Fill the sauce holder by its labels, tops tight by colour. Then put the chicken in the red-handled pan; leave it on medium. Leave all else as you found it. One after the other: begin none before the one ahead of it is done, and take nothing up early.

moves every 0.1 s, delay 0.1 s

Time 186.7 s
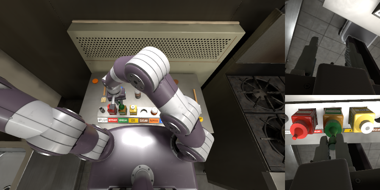C561 R465661321500600500599500515014e505553293 L387657285500600500596500526049e424542271 E500560

R502499499
hold
hold
hold
R501503499
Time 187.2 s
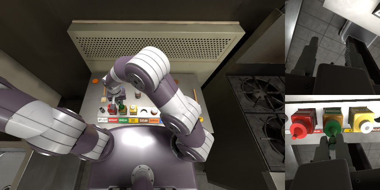C561 R465661321500600500599500515014e505553293 L387657285500600500596500526049e424542271 E500560

R502507498
R502507499
R501506499
R501506499
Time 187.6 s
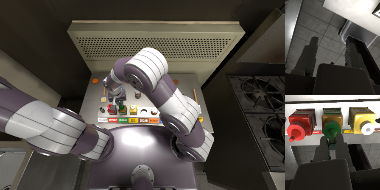C561 R465664321500600500599500515014e504554294 L387657285500600500596500526049e424542271 E500560

R501506500
hold
hold
hold
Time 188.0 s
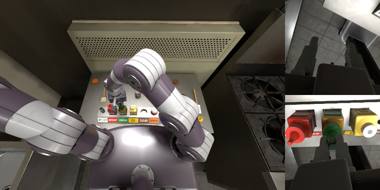C561 R465665321500600500599500515014e503555294 L387657285500600500596500526049e424542271 E500560

R501503499
R501507499
R501509499
R501512500
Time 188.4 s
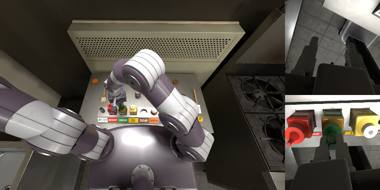C561 R465666321500600500599500515014e502556295 L387657285500600500596500526049e424542272 E500560

hold
hold
R501506499
R502502499
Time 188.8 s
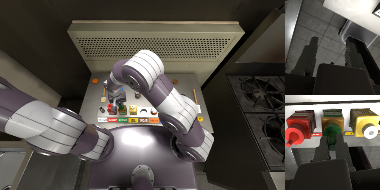C561 R465667321500600501599500515014e502556295 L387657285500600500596500526049e423543272 E500560

R502498499
R501494499
R501493499
hold
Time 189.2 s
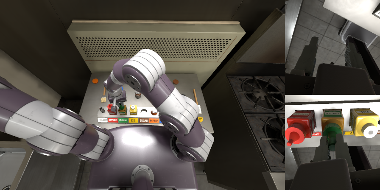C561 R465665320500600500599500515014e503555294 L387657285500600500596500526049e424542271 E500560

hold
hold
R501502500
R501506500500500500512
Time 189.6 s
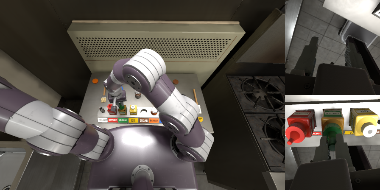C561 R465666321500600500599500515014e503556294 L387657285500600500596500526049e424542271 E500560

R501505499
hold
hold
R501497499
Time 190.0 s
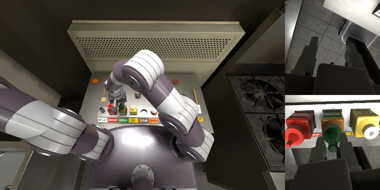C561 R465667321500600500599500515026e502556295 L387657285500600500596500526049e424542271 E500560

R501489500
R503482502
R512476513500497500500
R521476527500493500540
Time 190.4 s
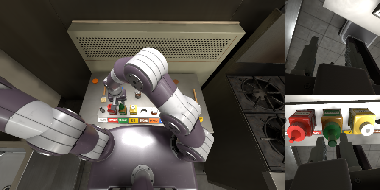C561 R467660323500600500599500517026e506553294 L387657285500600500596500526049e424542272 E500560

R528494537500490500540
R532516542500488499540
R531532541500486499511
R529539538500486500500
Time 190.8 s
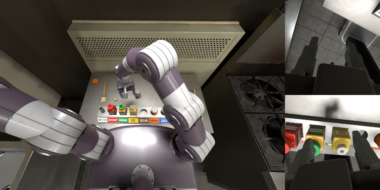C561 R481667343500600499593501537070e511557305 L387657285500600500596500526049e424542271 E500560

R528538536501487500500
R527533534501489500500
R522522527501493500500
R516510518501496500500
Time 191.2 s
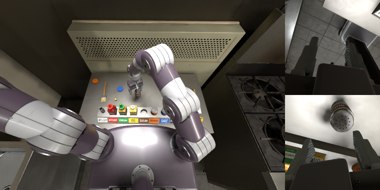C561 R491679356500600499587501549070e514568317 L387657285500600500596500526049e424542271 E500560

R508503509
R503500502
hold
hold
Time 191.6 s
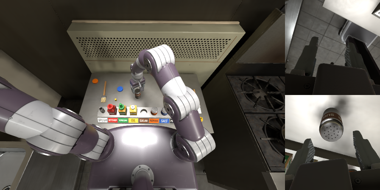C561 R492680358500600499587501550070e516569319 L387657285500600500596500526049e424542271 E500560

R500508500501500500500
R499518502
R498525502501500499500
R498528503
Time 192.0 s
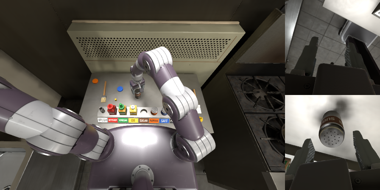C561 R491688359501600500587499550070e514575321 L387657285500600500596500526049e424542271 E500560

R499523502
R500515501
R501506500
hold
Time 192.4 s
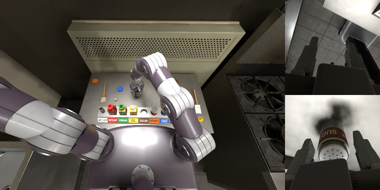C561 R490694359501600500587499550070e512581323 L387657285500600500596500526049e424542271 E500560

R501499499
R501499499500500501460
R501499499500500501460
R501499499500500500460
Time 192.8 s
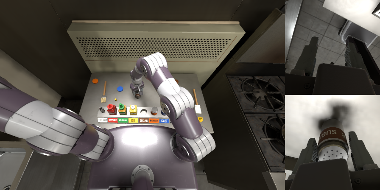C561 R491694359500600500587500550047e513581323 L387657285500600500596500526049e424542271 E500560

R501499499500500500490
R501498499500500500490
R501492499500500500490
R502483498
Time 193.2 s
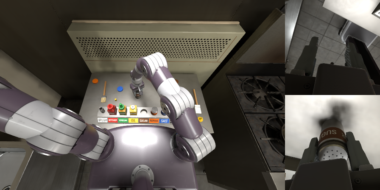C561 R491692359500600500587499550047e513580323 L387657285500600499596500526049e424542271 E500560

R508470493500499500500
R515461486500497500500
R520465472500496500500
R523475458500496500500
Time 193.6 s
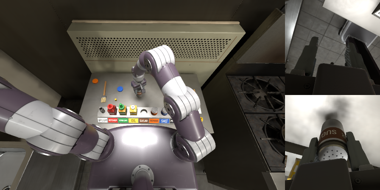C561 R496679353500600501585500553047e517566316 L387657285500600499596500526049e424542271 E500560

R519487450499496499500
R514497446499496499500
R509504447499496500500
R506508451499497500500
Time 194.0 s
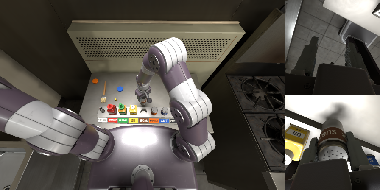C561 R502677332500600501582499558047e518556307 L387657285500600499596500526049e424542272 E500560

R504508463499498500500
R502505477
R501502489
hold
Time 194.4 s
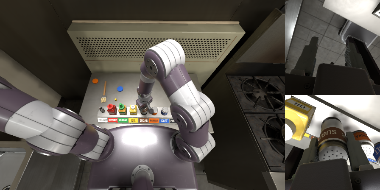C561 R503680320500600501580499559047e516556304 L387657285500600500596500526049e424542272 E500560

R501499499
hold
hold
R501502499
R501507500
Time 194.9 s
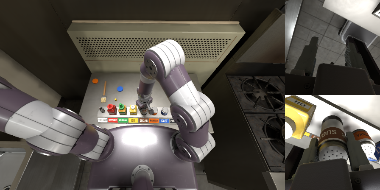C561 R503680320500600501581500559047e516556304 L387657285500600500596500526049e424542271 E500560

R501511500501500501500
R501514500
R501519499
R500521499
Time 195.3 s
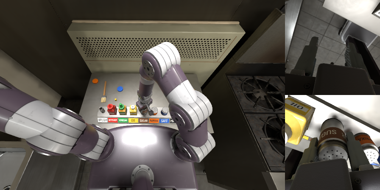C561 R503687321500600501581500559047e513562308 L387657285500600500596500526049e424542271 E500560

R500517499
R501512499
hold
R501500499500500500500
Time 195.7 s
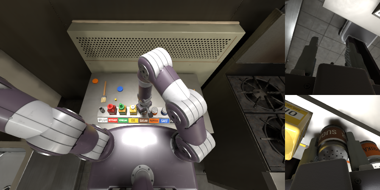C561 R503693320499600501581500559047e511567311 L387657285500600500596500526049e424542271 E500560

hold
hold
R501501500500500500512
hold
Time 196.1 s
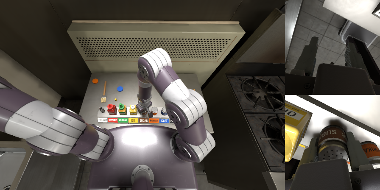C561 R503693321500600501580500559047e511567311 L387657285500600500596500526049e424542271 E500560

hold
R501497499
R501491499
R501484499
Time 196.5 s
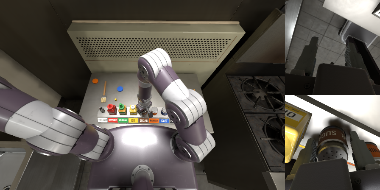C561 R503693320500600501581500559059e512566310 L387657285500600500596500526049e424542271 E500560

R502475499
R504471502
R517479513500503500500
R531491525500507500478
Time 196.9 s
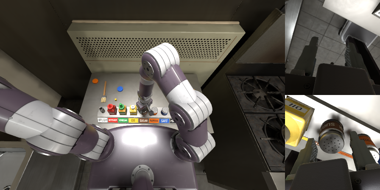C561 R506682323500600501582500558059e518557307 L387657285500600500596500526049e424542272 E500560

R540502532500510500500
R544510534499511500500
R545514533500513499500
R546515531500514499500
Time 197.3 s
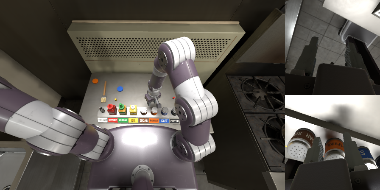C561 R521684336499600500589501546037e531561317 L387657285500600500596500526049e424542271 E500560

R547515529500514499500
R548516527501514499500
R550516524501514499500
R551516521501513499500
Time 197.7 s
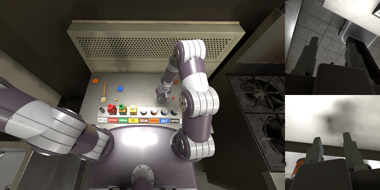C561 R541691349499600500597501526037e546569325 L387657285500600500596500526049e424542271 E500560

R551514515501511499500
R548511507500509499500
R536506501500506499500
R523502497501504499500
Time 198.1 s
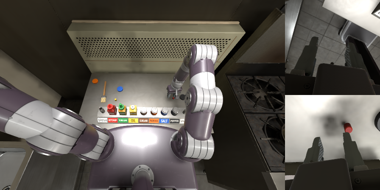C561 R562697354499600500599501510037e559575328 L387657285500600500596500526049e423542271 E500560

R511501497
hold
hold
hold
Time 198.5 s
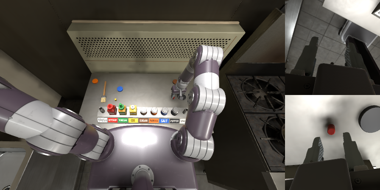C561 R565697354500600500600500509037e562575328 L387657285500600500596500526049e423542271 E500560

R500505500
R499512501499500500500
R499517502
R500519503
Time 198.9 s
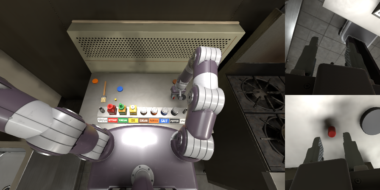C561 R565702355500600499600500509037e561580330 L387657285500600500596500526049e423542271 E500560

R500516502
R500510501501500500463
R501504500
hold
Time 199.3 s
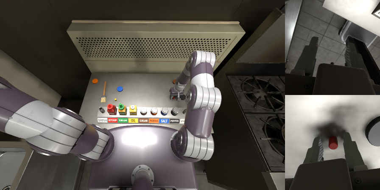C561 R565707356500600500600500509014e562584331 L387657285500600500596500526049e423542271 E500560

hold
R500498500
R499491500
R495483498
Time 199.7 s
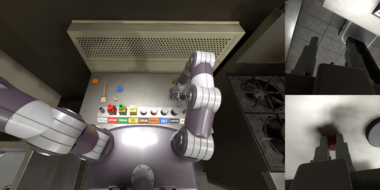C561 R565706356500600500600500509014e561583331 L387657285500600499596500526049e423542271 E500560

R480475496
R464471493
R453470491499501501500
R447472491
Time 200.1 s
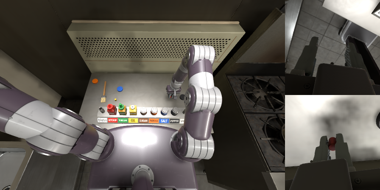C561 R548693353501600500600499508014e551572327 L387657285500600499596500526049e423542271 E500560

R446474491500501501500
R446475490500502501500
R445476489
R444477489499502501500
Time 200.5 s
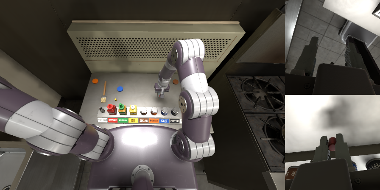C561 R527683349501600500600499506014e535563319 L387657285500600499596500526049e424542271 E500560

R444478488
R445478488500501501500
R445479487500502501500
R444480486
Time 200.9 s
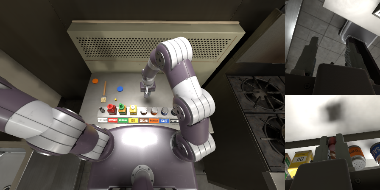C561 R500673343501600500600499503014e521558311 L387657285500600499596500526049e424542271 E500560

R444480486499502502500
R444480486
R445482485500501501500
R444483483500502501500
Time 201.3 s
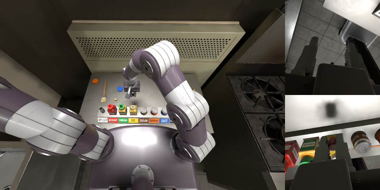C561 R476665337501600500600499501014e511557303 L387657285500600499596500526049e424542271 E500560

R444484481
R445485479500501501500
R449489475500501501500
R456494472
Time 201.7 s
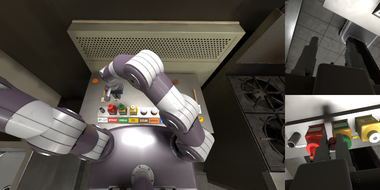C561 R455660329501600500600499499014e500560296 L387657285500600499596500526049e424542271 E500560

R470499475499501501500
R485503481
R495503490
R500501496
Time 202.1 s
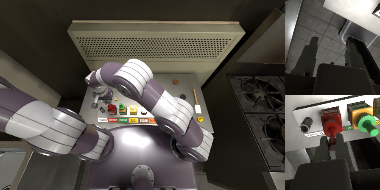C561 R447660320500600499600500498014e495562293 L387657285500600500596500526049e424542272 E500560

hold
hold
R500503501501500500500
R501507501502500500500
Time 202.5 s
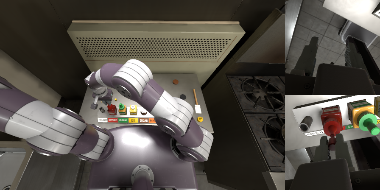C561 R446661321500600500600500498014e495563292 L387657285500600500596500526049e424542271 E500560

R501507500
R501506500
R501506500
R501506500
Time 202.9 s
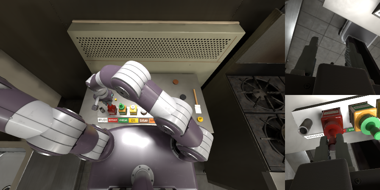C561 R446665321500600501600500498014e494564293 L387657285500600500596500526049e424542271 E500560

R501503499
hold
hold
R501503500
R501507500
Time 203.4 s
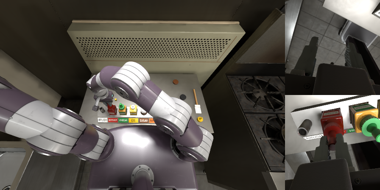C561 R446666321500600501600500498014e493565293 L387657285500600500596500526049e424542272 E500560

R501509499
R502512500
hold
hold
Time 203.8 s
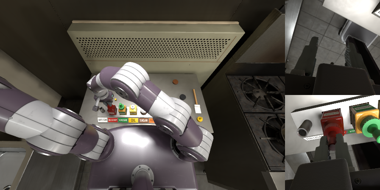C561 R446667321500600501600501498014e492566294 L387657286500600500596500526049e423543272 E500560

R501507500
R501503500
R501499500
R502495500
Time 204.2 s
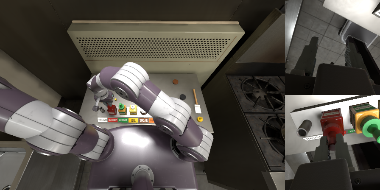C561 R446666321500600501600500498014e493565293 L387657285500600500596500526049e424542272 E500560

R502494500
hold
hold
R501498499
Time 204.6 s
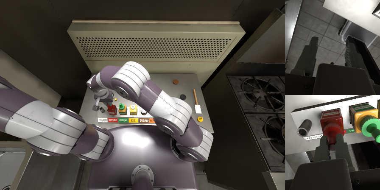C561 R446665321500600501600500498014e494565293 L387657285500600500596500526049e424542271 E500560

R501499499
R501501499
R501503499500500500512
R501502500
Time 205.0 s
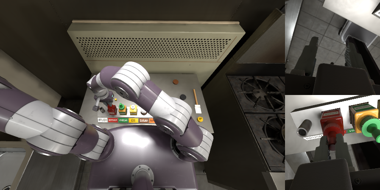C561 R446666321500600501600500498022e494565293 L387657285500600500596500526049e424542271 E500560

hold
hold
R501497499
R501490499
R502485502501499500500
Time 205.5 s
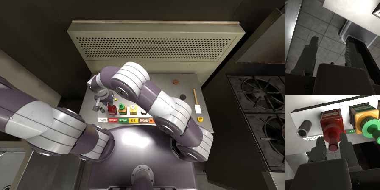C561 R446666321500600501600500498026e494564293 L387657285500600500596500526049e424542271 E500560

R503491517502495502500
R504502533502491504540
R505517544503486504540
R505528549505482504532
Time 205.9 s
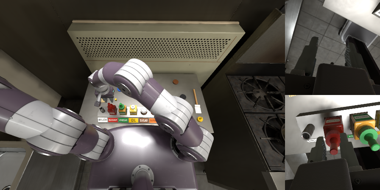C561 R447666334495600504599504512067e496567299 L387657285500600500596500526049e424542272 E500560

R506534550507480504500
R506535549508479503500
R507536548509478502500
R507537547509479502500
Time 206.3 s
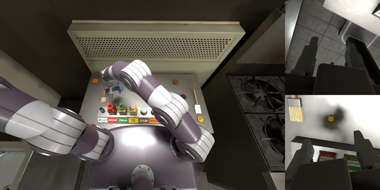C561 R449681355489599511590505543073e496582311 L387657285500600500596500526049e424542271 E500560

R508536545509482502500
R508534541509485501500
R508525529507490501500
R506515517505495501500
